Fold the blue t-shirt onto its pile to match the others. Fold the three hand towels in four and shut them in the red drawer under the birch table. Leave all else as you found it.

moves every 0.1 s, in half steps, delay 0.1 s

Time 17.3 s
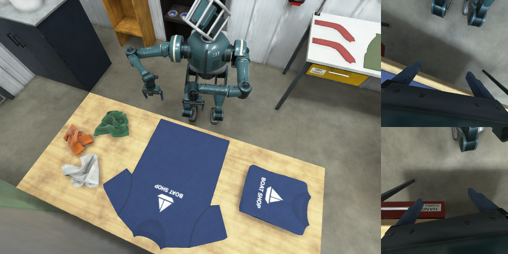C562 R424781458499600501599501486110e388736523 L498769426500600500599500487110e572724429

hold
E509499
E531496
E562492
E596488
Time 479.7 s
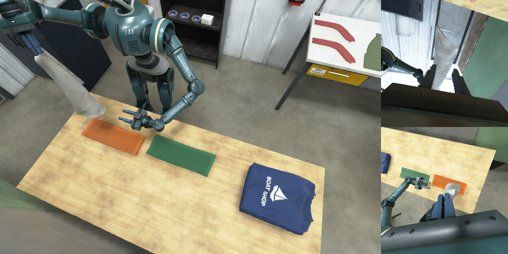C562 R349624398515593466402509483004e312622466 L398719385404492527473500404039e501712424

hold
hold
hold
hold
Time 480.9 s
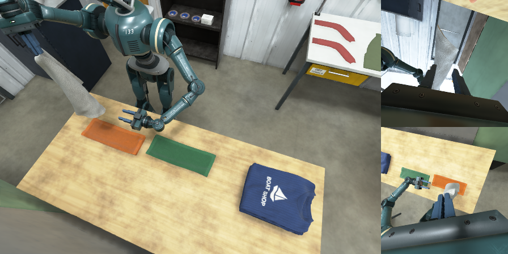C562 R349624398515593466402509483004e312622466 L398719385404492527473500404039e501712424

hold
hold
hold
hold
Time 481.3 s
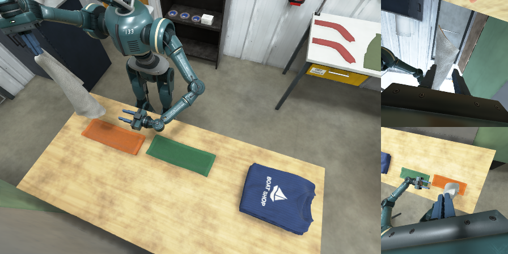C562 R349624398515593466402509483004e312622466 L398719385404492527473500404039e501712424

hold
R500498500498494501500
R500498500499488503500e501492506 L500500500501500502500
R501496502496482506500
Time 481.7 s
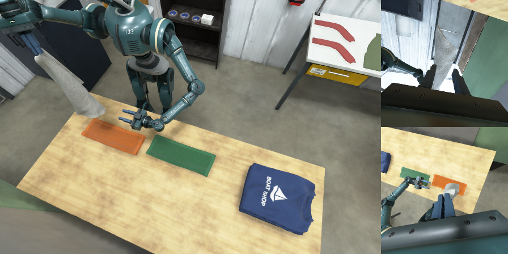C562 R349624398515593465402509480004e312622466 L398719385404492527473500404039e501712424

R501496502495478509500 L498502501501502502500
R501496502494472512500 L497502499
R501496502495466513500 L497502499501500502500
R501494502494464514500 L499502498501500502500
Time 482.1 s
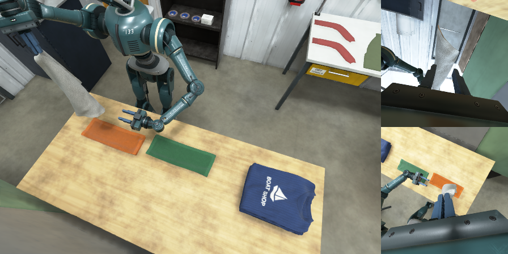C562 R349623399515592465407501463004e312621467 L397719385404490528472500404039e501712424

R501494502493466512500 L500502500
R501496502493466512500e498496505 L497502499499502503500
R501496502494466512500e498490510 L497504499
R501494502493466512500 L497504499501500502500
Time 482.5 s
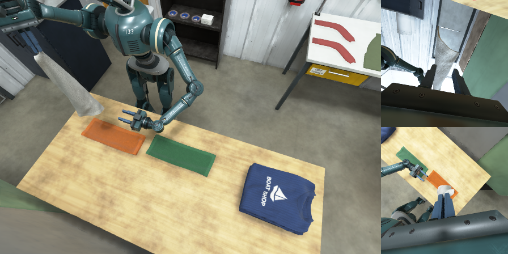C562 R349622399515592464420491441004e312621467 L397720385405489529471500404039e500713424

R499494503493466512500e500492509 L498504501501500502500
R501496502494466514500 L497504499
R501494502494466514500 L499502498501502502500
R501494502494466514500 L499502498502502504500
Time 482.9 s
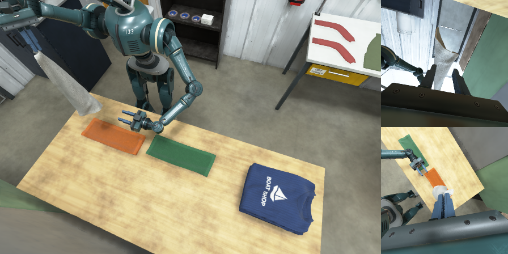C562 R350621400516592463438480424004e312619469 L396720385405488529471500404039e498714424

R501496502494466512500 L497504499
R501496502494466512500 L497506499501500502500
R501496502494466514500
R501496502494466514500 L497504499501500502500
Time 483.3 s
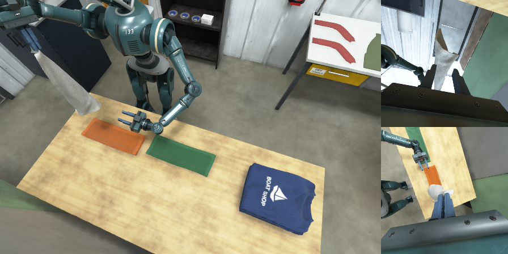C562 R350620400517591463461472413004e312620468 L396721384406486529470500405039e497715423

R503494501494466514500 L497506499
R500494500494466514500 L497506499501500502500
R501496502492466515500 L499506498
R501496502492466515500e497494508 L499506498501502502500
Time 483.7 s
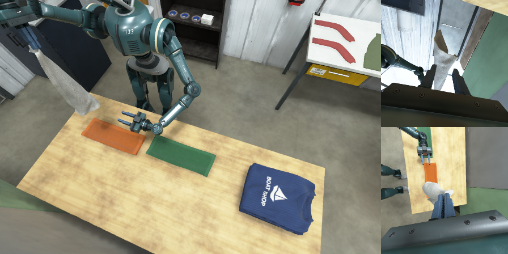C562 R350619400517591462487464408004e312620468 L396722384406484529470500405039e496716424

R501496502494468514500 L497506499
R499494503494468514500e500492509 L497506499499500503500
R501496502493466512500 L497508499499500503500
R501494502493466512500 L499508498501500502500
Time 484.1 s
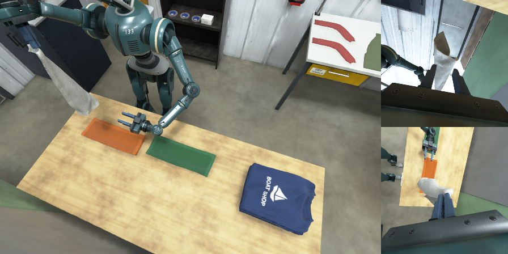C562 R350618400516591461513459410004e312619469 L395724384406483530470500405039e494717423

R500496500494466514500 L497506499501500502500
R501496502494466514500 L498506501
R501496502492466515500 L498506501501502502500
R501496502492466515500 L497508499
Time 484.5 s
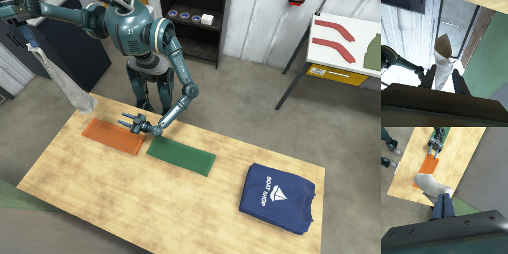C562 R350617401518590461538457418004e312619469 L395725384406482530469500405039e493718424

R501496502494466514500 L497506499501500502500
R501496502494466514500 L497506499501500502500
R501496502494468514500 L497506499501500502500
R501498502493468517500 L497506499501500502500
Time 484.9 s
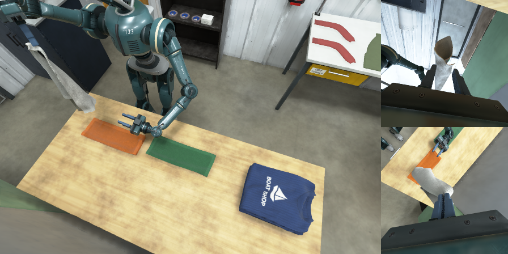C562 R350616401518590460561458433004e312619468 L394727384407480531469500405039e491718423

R501498502493466517500 L497506499501502502500
R501498502494466514500e499494507 L497506499501502502500
R500496500494468514500 L496506500501500502500
R500496500494468514500e500492509 L496506500501500502500
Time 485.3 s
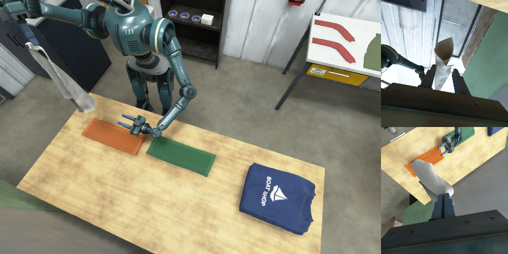C562 R350616401518590460580463453004e312619469 L394728383407479531468500405039e489719423

R501496502493466517500 L496508500
R501498502492466515500 L497506499499500503500
R501498502494466514500 L496506500
R501498502494468514500 L496506500501500502500
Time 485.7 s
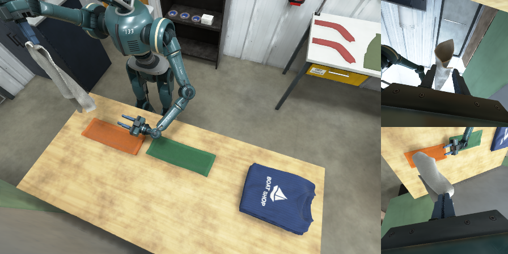C562 R351615402518589459592470476004e312618470 L393729384408477531468500405039e488720423

R501498502494468514500 L496508500501502502500
R501498502494470514500 L497506499501502502500
R498498501494474512500 L496504500
R500498500495480509500 L498504501
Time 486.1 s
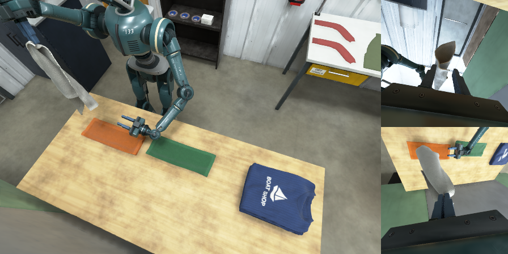C562 R351615402518589459598479498004e311619469 L392731383408476532467500406039e485721423

R501498502497486508500 L498504501
L500502500501500502500
hold
R500500500
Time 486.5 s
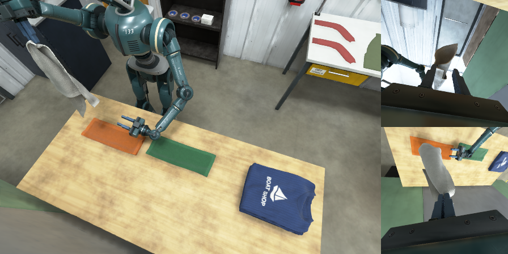C562 R351615402518589459598483507004e312619469 L392731383409475532467500406039e485721423

hold
hold
hold
hold
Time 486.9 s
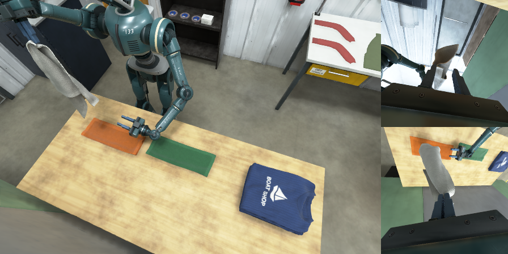C562 R351615402518589459598483507004e312619469 L392731383409475532467500406039e485721423

hold
hold
hold
hold
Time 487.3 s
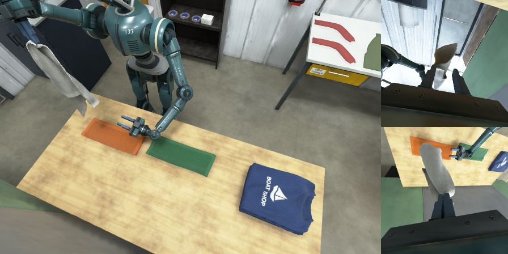C562 R351615402518589459598483507004e312619469 L392731384409475532467500406039e485721423

hold
hold
hold
hold
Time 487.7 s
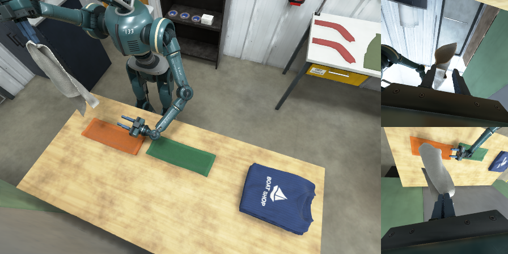C562 R351615402518589459598483507004e312619469 L392731384409475532467500406039e485721423

hold
hold
hold
hold
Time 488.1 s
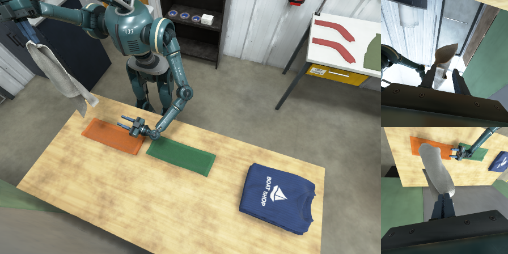C562 R351615402518589459598483507004e312619469 L392731383409475532467500406039e485721423

hold
hold
hold
hold
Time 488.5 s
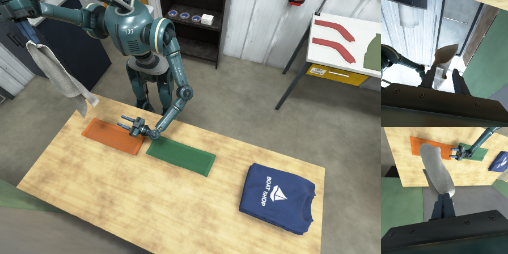C562 R351615402518589459598483507004e312619469 L392731383409475532467500406039e485721423

hold
hold
hold
hold
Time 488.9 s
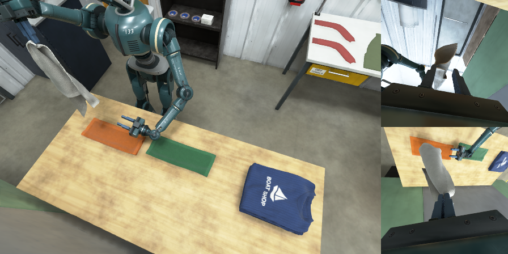C562 R351615402518589459598483507004e312619469 L392731384409475532467500406039e485721423

hold
hold
hold
R503500501 L496500502
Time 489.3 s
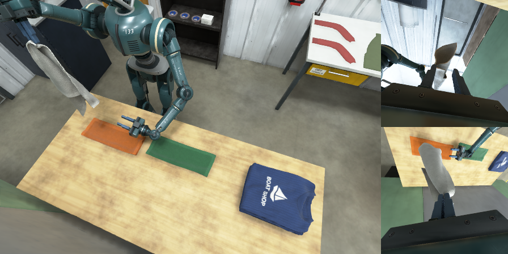C562 R351615402518589459598483507004e312619469 L392731384409475532467500406039e485721423

R506500504 L493502503
R512500506497498499500 L488502508501500502500
R517500507 L485502510502500504500
R520500510 L478502510503500505500
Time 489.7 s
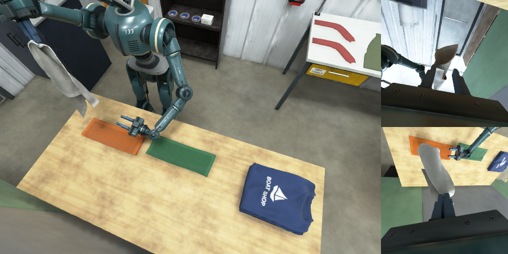C562 R352615403519589458598483508004e311619469 L390731385409474532467500406039e484722423

R523500511500496500500 L477502511503500505500
R523500511497496499500 L477504513503500505500
R523500511497496499500 L477504513500500504500
R523498511 L477504511500500504500
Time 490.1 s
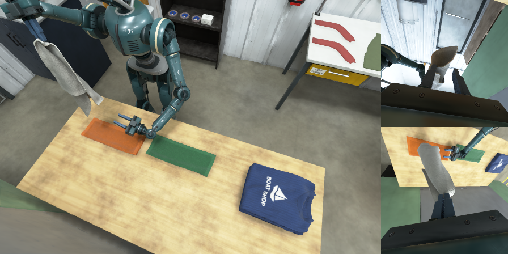C562 R357615405520588457598483509004e311619469 L385732387410470531467500406039e480724424

R523498511499498498500 L477502511503500505500
R523500511497496499500 L477502513503500505500
R524500513 L476502514503500505500
R521500512 L477504513503498505500
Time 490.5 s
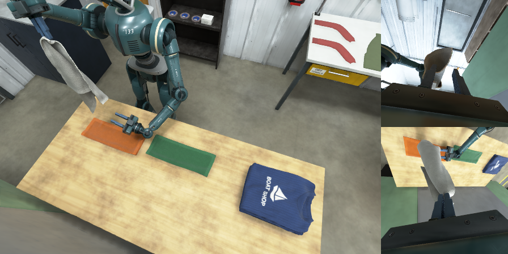C562 R362615407521588457598482512004e312619469 L380732390411466531467500406039e476726425

R523500511497498499500 L477504513503498505500
R523500511497496499500 L478504510501500506500
R523500511 L477502511
R520500510499498498500 L478502510502500504500
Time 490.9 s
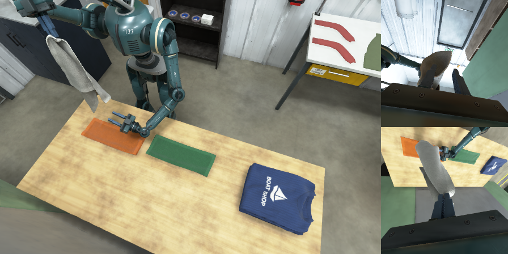C562 R366615410522587456598482513004e312618469 L375733392413462530467500405039e472728427

R520500508 L482502509502500504500
R514498506497498499500 L487502506502500504500
R509498505 L491500504
R504500503500498500500 L495500503
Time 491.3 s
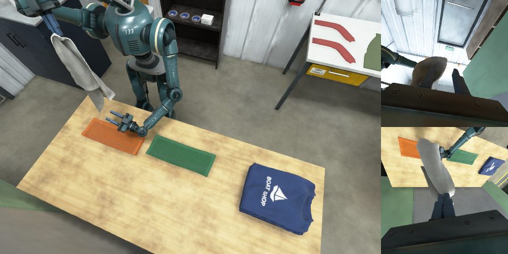C562 R370615412523586455597482514004e313618469 L372734394414460530467500406039e468729427

hold
hold
hold
hold
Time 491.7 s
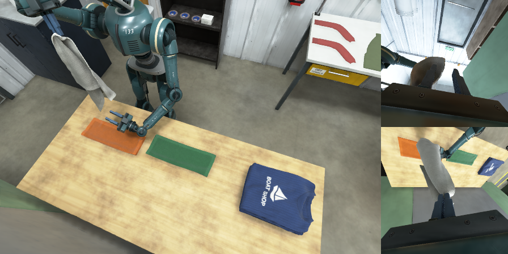C562 R370615412523586455597482515004e313618469 L371734394414460530467500406039e468729428

hold
hold
hold
hold
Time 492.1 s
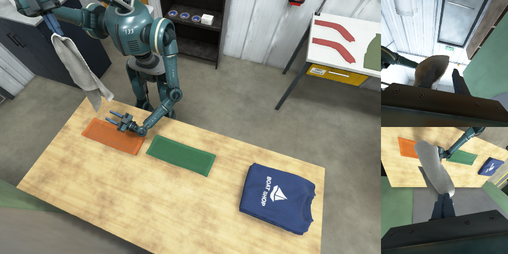C562 R370615412523586455597482515004e313618469 L371734394413460530467500406039e468729428

hold
hold
hold
hold
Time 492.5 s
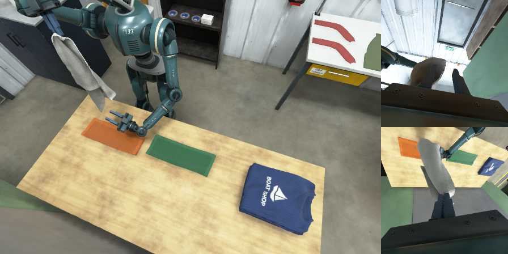C562 R370615412523586455597482515004e313618469 L371734394413460530467500406039e468729428

hold
hold
hold
hold
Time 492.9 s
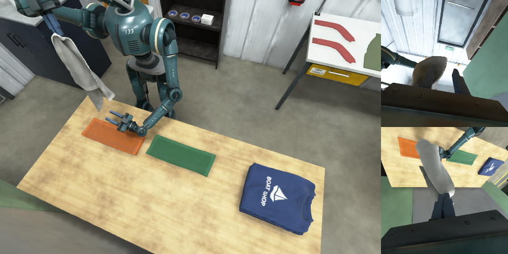C562 R370615412523586455597482515004e313618469 L371734394413460530467500406039e468729428

hold
hold
hold
hold
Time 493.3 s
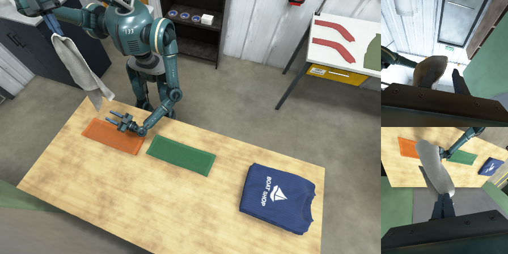C562 R370615412523586455597482515004e313618469 L371734394413460530467500406039e468729428

hold
hold
hold
hold
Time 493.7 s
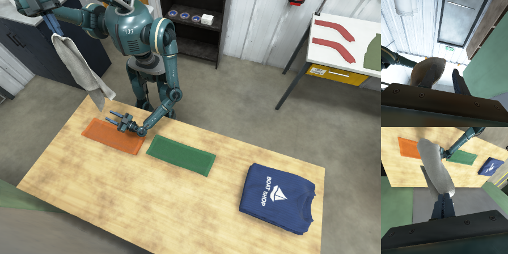C562 R370615412523586455597482515004e313618469 L371734394413460530467500406039e468729428

hold
hold
hold
hold
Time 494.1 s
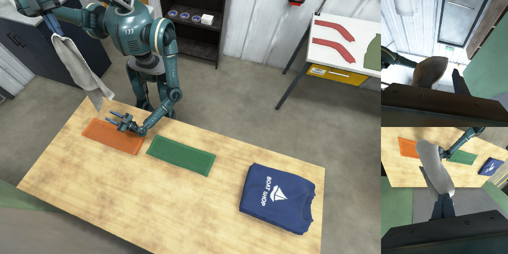C562 R370615412523586455597482515004e313618469 L371734394413460530467500406039e468729428

hold
hold
hold
hold
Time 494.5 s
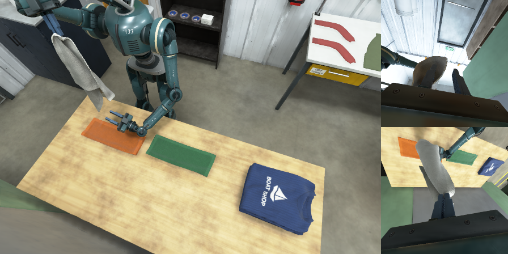C562 R370615412523586455597482515004e313618469 L371734394413460530467500406039e468729428

hold
hold
hold
L486492507500500500497
L470484512
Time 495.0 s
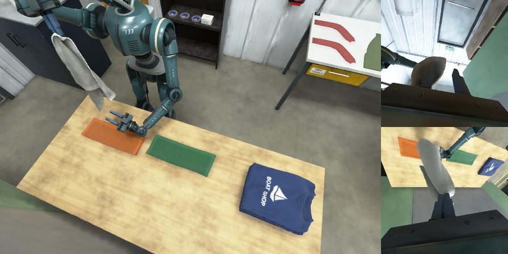C562 R370615412523586455597482515004e313618469 L371734394413460530467500406039e468729428

L460480515
L460478515501500502495
L462478514
L462480514500500500497
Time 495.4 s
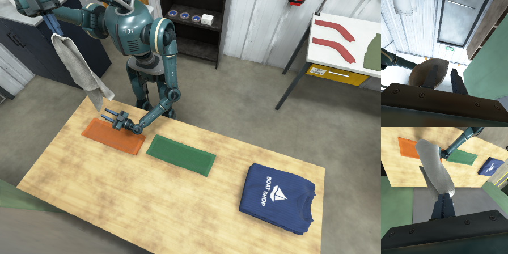C562 R370615412523586455597482515004e313618469 L364730397414459530467500406031e465729428

L462480514
L464482513
L478488509
hold
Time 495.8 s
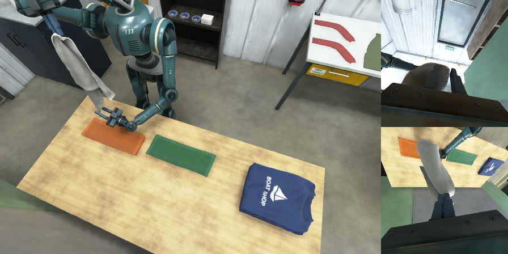C562 R370615412523586455597482515004e313618469 L356726400414459530467500406028e461729428

hold
hold
hold
hold
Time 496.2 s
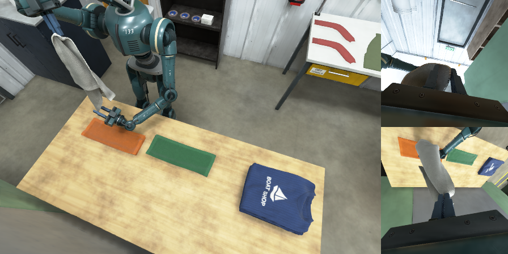C562 R370615412523586455597482515004e313618469 L355725400414459530467500406028e461729428

hold
hold
hold
hold
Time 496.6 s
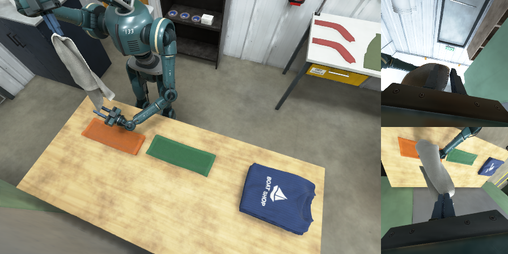C562 R370615412523586455597482515004e313618469 L355725400414459530467500406028e461729428

hold
hold
hold
hold
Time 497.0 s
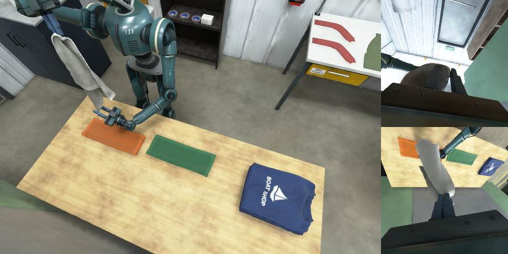C562 R370615412523586455597482515004e313618469 L355725400414459530467500406028e461729428

hold
hold
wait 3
L500500500500500500490
L501500502
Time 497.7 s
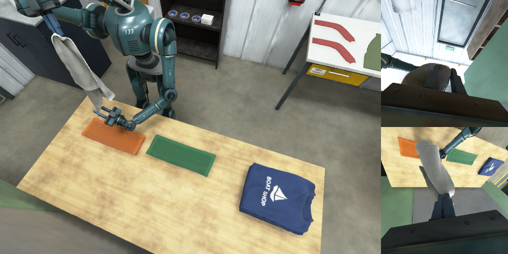C562 R370615412523586455597482515004e313618469 L355725400414459530467500406028e461729428

L501498506500500500473
L500498509
L501500511
L502500508
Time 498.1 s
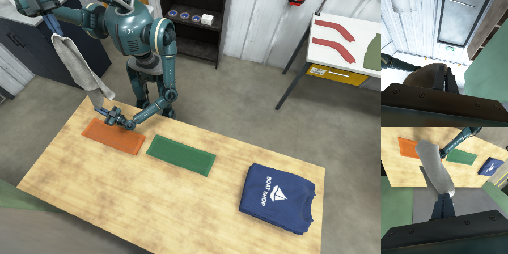C562 R370615412523586455597482515004e313618469 L355725401414459530467500406004e461730428

hold
L501500502
hold
hold
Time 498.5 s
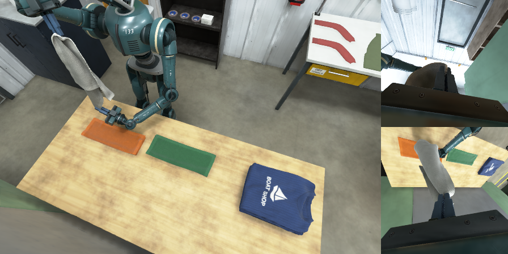C562 R370615412523586455597482515004e313618469 L355725402414459530467500406003e462730429

hold
hold
hold
hold
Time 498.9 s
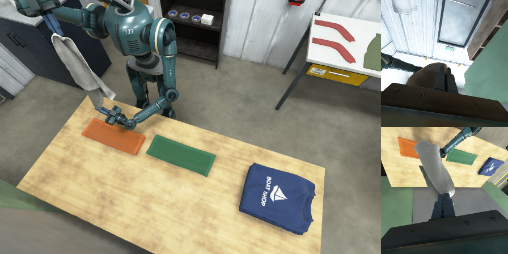C562 R370615412523586455597482515004e313618469 L356725402414459530467500406003e462730429

hold
hold
hold
hold
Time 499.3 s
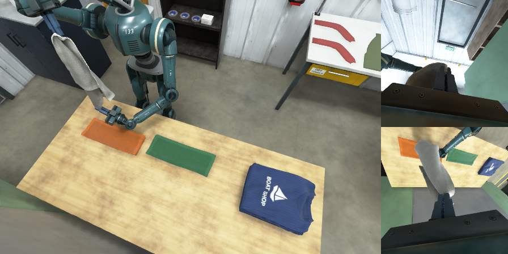C562 R370615412523586455597482515004e313618469 L356725402414459530467500406003e462730429

hold
hold
hold
hold
